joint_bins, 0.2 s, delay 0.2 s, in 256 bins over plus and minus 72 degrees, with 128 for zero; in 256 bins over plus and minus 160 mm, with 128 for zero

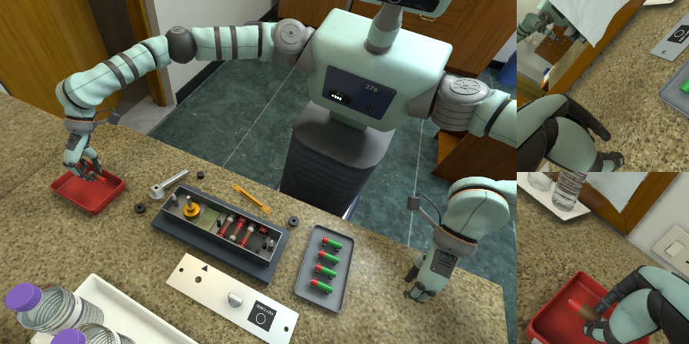R joints 79 74 -59 52 126 -63 6, 688 -468 62, -4 20 -98, 100 7 -3, 4, tips 13 27 105, 13 50 105, 5 37 55. L joints 99 92 -80 125 84 -76 94, 546 281 111, 1 0 -100, -99 -11 -1, 9, tips 13 -24 105, 13 -55 105, 5 -37 63. Torso joints 117. Base. Camera 852 72 646, -56 -27 -79, -52 85 8

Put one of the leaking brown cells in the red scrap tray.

125 127 128 129 125 133 126 0 128 128 128 128 128 128 128 128 128 128 128 128 128 128 128 128 30 128 128 128 128 128 128 128 128 128 128 128 128 128
